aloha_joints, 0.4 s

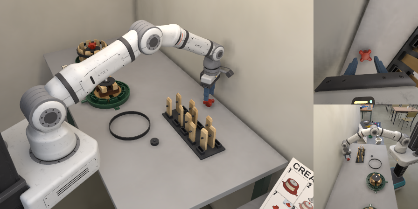R joints 15 67 54 0 59 -112, 753 -187 57, -1 1 -100, -99 -12 1, 50. Torso joints 548. Base. Camera -313 -759 896, 62 51 -60, 62 -78 -2
[0.266, 1.168, 0.947, 0.006, 1.034, -1.961, 0.45, 0.548, 0.000, 0.000, 0.000]

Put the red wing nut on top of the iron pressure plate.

[0.267, 1.180, 0.945, 0.005, 1.019, -1.960, 0.45, 0.548, 0.000, 0.000, 0.000]
